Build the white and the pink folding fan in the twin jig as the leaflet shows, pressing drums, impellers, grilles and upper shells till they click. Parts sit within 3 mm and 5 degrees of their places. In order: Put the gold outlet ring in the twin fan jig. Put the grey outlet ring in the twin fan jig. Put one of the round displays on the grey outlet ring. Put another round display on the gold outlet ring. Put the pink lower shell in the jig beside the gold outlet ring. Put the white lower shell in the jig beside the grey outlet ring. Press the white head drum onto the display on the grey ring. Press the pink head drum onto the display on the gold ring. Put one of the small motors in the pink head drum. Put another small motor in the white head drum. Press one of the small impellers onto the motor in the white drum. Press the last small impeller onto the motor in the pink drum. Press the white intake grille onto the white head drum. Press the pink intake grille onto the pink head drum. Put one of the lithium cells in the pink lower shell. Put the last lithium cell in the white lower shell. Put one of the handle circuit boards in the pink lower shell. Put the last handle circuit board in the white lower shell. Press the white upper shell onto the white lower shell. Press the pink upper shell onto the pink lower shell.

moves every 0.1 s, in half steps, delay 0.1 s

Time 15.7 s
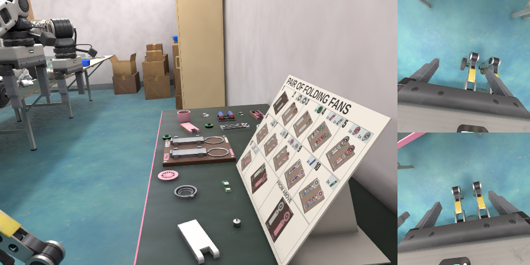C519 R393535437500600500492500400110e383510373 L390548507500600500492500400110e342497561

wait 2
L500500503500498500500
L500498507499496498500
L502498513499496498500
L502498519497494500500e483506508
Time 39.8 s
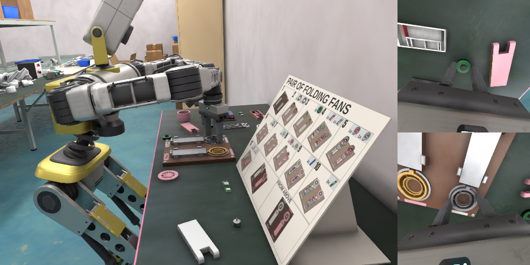C519 R506592508500600500446500584057e486529439 L504594557500600500400500495034e467539620

R500500500500500500511
hold
hold
R499496498 L500496500
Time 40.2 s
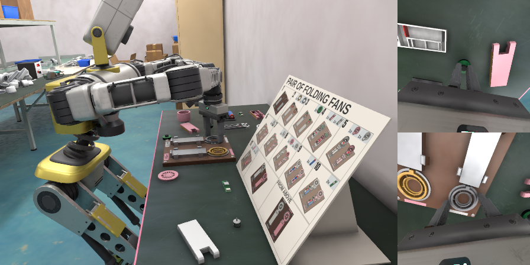C519 R506592508500600500446500584068e486529439 L504594557500600500400500495013e468539620

R496486495 L500482497500498500496
R492472486 L501464484500496500500
R479458465 L501446462500488500500
R465456443498500501467 L503444433500480500500
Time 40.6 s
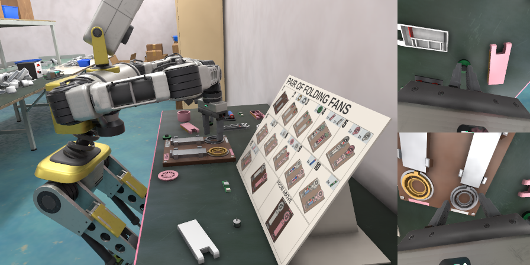C519 R505589506500600500446500584068e486527437 L504590556500600500400500493012e469538619

R450472420 L506462404501472502500
R442490406 L507482385501466502500e595478417
R438498396 L505494376500462500500e588476404
R438500399 L505506379499462498500
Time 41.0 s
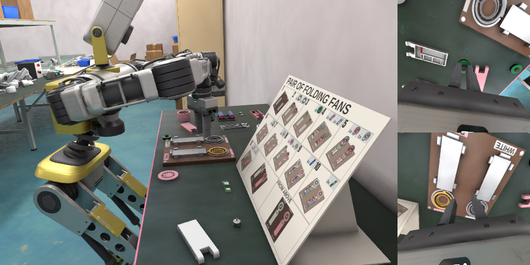C519 R495582490500600500446500584035e481523419 L505581536499600501404500473012e486534605

R443500410 L505520389499466498500
R455500426 L505528409499472498500
R469500448 L504526438497480500500
R481502472 L504520465497490500500
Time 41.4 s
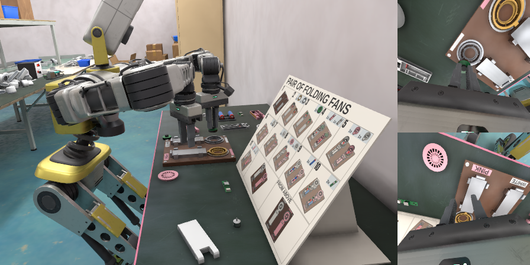C519 R483582470500600500446500584035e470523400 L506584512500600501414501450012e500532584

R492502489 L502510486498496501500
hold
R500500500
hold
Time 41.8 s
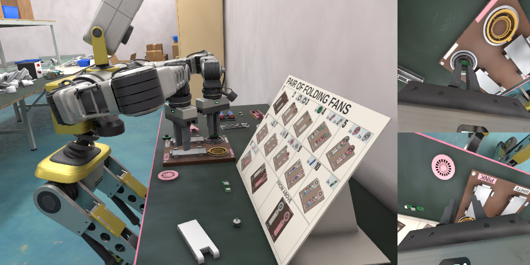C519 R481582467500600500446500584035e467524396 L506587508500600500416500445012e502534580

L500502500
L501508502
L501512502
L500512503
L498510501
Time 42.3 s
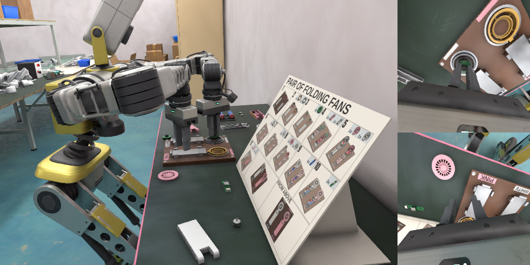C519 R481582467500600500446500584035e467524396 L506588508500600500416500445012e502534580

L500510500
L500508500
L500506500
hold
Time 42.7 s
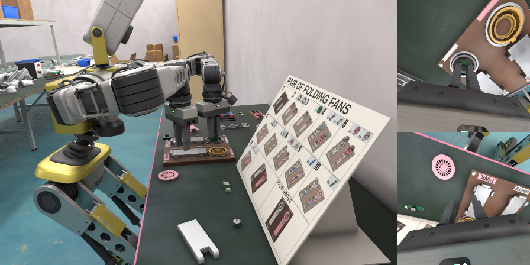C519 R481582467500600500446500584035e467524396 L506590508500600500416500445012e502535580

hold
L500502500500500500514
L500502500500500500511
hold
hold
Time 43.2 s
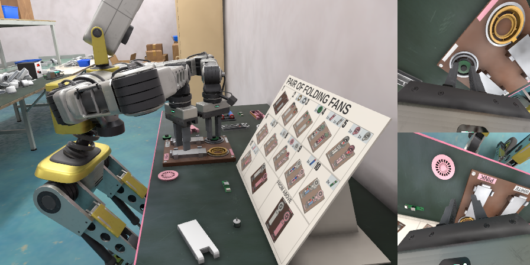C519 R481582467500600500446500584035e467524396 L506591508500600500416500445024e502536580

L500496500
L501484502
R498500504500496500500 L509472508500504500500
R496500511500488500500 L522462519500510500500
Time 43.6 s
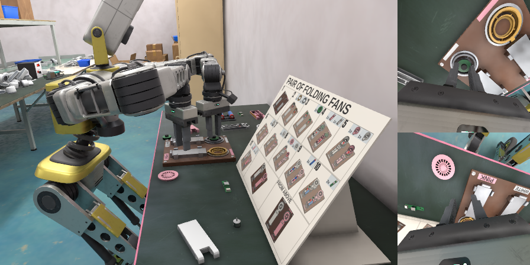C519 R481582467500600500445500584035e467524396 L506588508500600500416500446023e502535580

R489500526500476500500 L539464533502518499500
R482500546500458500500 L557478547500526500500
R475500563502442499500e537490557 L571492559500532500536
R470500577500430500500 L576498566500536500500
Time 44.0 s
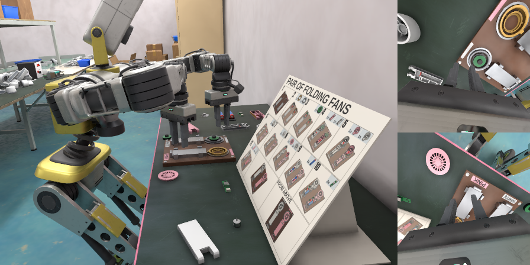C519 R478582474500600500426500568035e471523401 L517582516500600500408500460023e500533585

R466500585500422500500 L578500569500538500500e484502529
R466500588501418502500 L581502569502538499500e487496522
R467500587501418502500 L583500568502538499500
R466500588503420500500 L581500569500538500500
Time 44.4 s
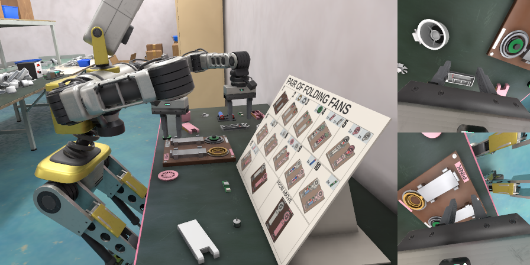C519 R471582493500600499401500514035e480522419 L534582531500600500401500487059e496533592

R468500584502424499500 L578500564499536498500
R470500574500430500500 L569500556500532497500
R477500559500444500500 L556500545502528499500
R484500539503462500500 L538500531502518499500
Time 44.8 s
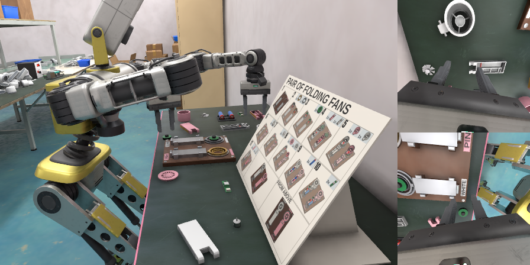C519 R464582511500600499409500460035e485524440 L550582545499600500401499513059e496534592

R491500522503478500500 L522500516500510497500
R497500510
L501500502
R500500500
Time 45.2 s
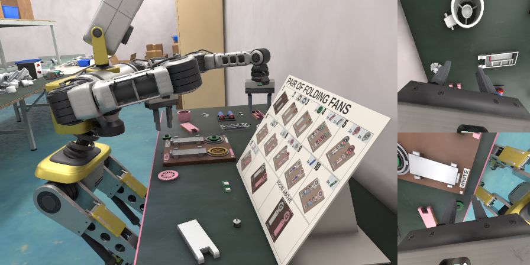C519 R462582515500600500415500447035e485525447 L555582548500600500402500520059e497534591

hold
B501500503
B503500514
B506500532
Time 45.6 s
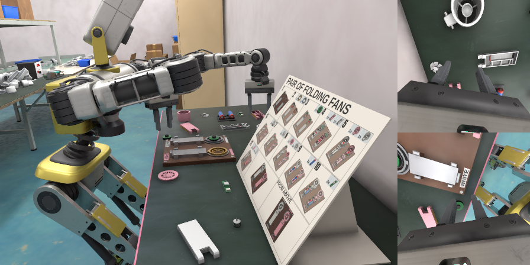C519 R462582515500600500415500447035e486525447 L554582550500600500402500519059e497534592

B509500548
L500500503 B511501557
R498500501 B512501559
B511501555
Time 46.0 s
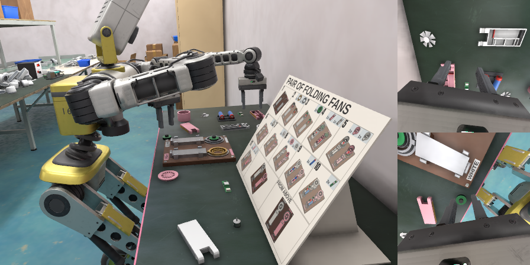C519 R464582522500600500424500435035e496525457 L550582570500600500400500504059e487534602

R500500500 B509500544
B505500527
L500500497
L500500497
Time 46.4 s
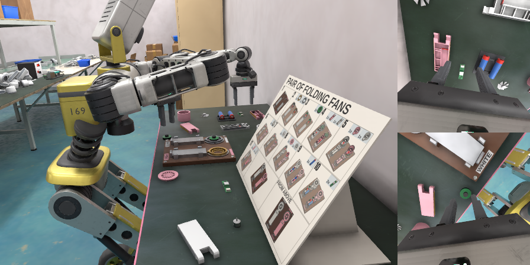C519 R464582528500600500432500426035e505525468 L544582586500600500400500492059e477534611

hold
hold
L500500500
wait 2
R500514500 L514504502
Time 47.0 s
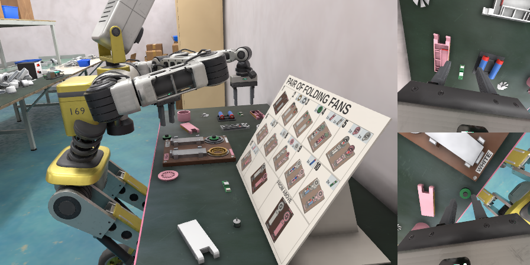C519 R464582528500600500432500427035e505525468 L544582585500600500400500493059e477534611

R498526501500498500500 L532508506
R498530501 L554524509
R498528501 L570536513500498500500
R500518500 L560534510
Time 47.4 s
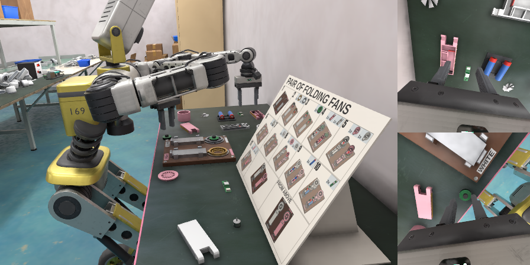C519 R464587528500600500433500426035e505527469 L551584586500600500400500493059e482535606

L542524506
L521512505
hold
L500500500
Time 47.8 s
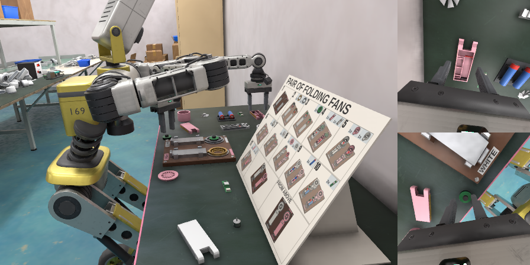C519 R464589528500600500433500426035e505528469 L561590587500600500400500492059e489538596

L500500500
R500502500
R493506500
R488512501
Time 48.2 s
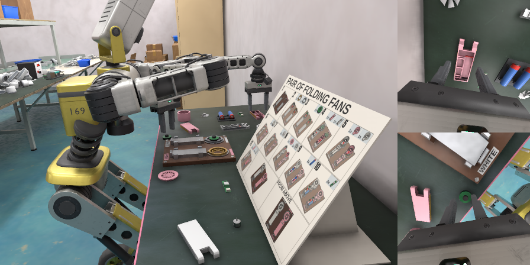C519 R464589528500600500433500426035e505528469 L561590588500600500400500492059e489538596

R491520502
R498524501
R500518500
R500510500
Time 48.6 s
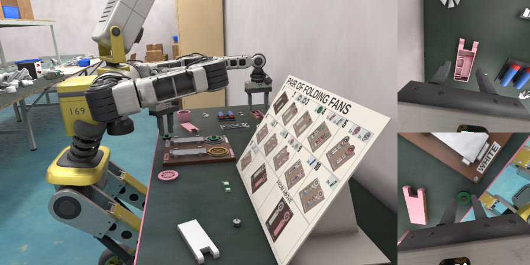C519 R462593528500600500433500426035e505530471 L561590588500600500400500492059e489538596

hold
hold
hold
R500500500500498500473
hold
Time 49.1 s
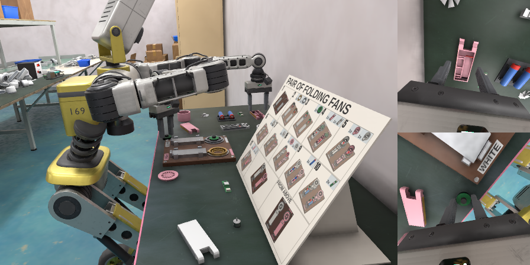C519 R462594528500600500433500426035e505531471 L561590588500600500400500492059e489538596

hold
hold
R502492499
R505478496
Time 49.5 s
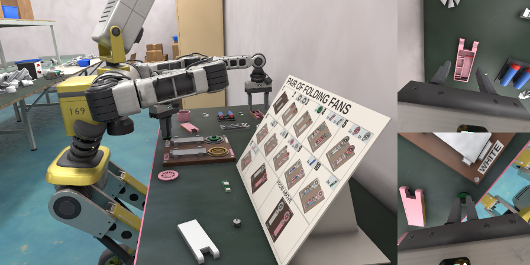C519 R462594528500600500433500425013e505531471 L561590588500600500400500492059e489538596

R515458484500498500504
R531442465500494500500
R554446442499492498500
R573468424499488498500
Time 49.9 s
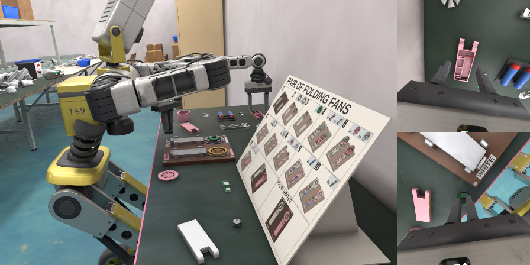C519 R466586524500600501435500424013e506527464 L561590588500600500400500492059e489538596

R583486411500486500500
R587496406498486501500
R588500407498486501500
R588502407499486498500
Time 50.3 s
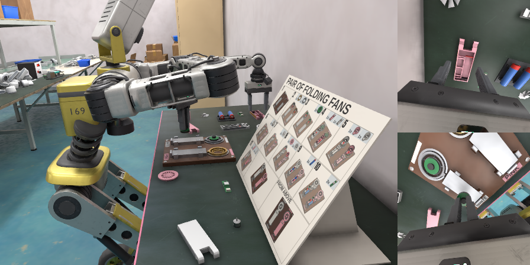C519 R483581506500600501442501418013e508528438 L561590588500600500400500492059e489538596

R585508410499486498500
R578520417499486498500
R563528434499490498500
R542526456499494498500
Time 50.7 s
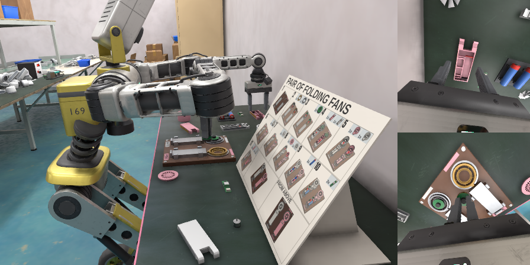C519 R502583486500600501452501412013e501533414 L561590588500600500400500492059e489538596

R523518478
R510510493498498501500
hold
R500500500500500500500
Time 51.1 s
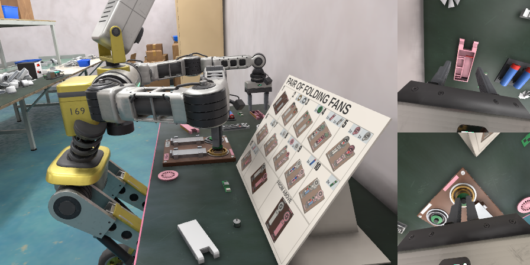C519 R508587480500600500454500411013e498536408 L561590588500600500400500492059e489538596

hold
R501502502 L498506501500498500500
R501506504 L498518504500492500500
R501510504 L498526504500492500500
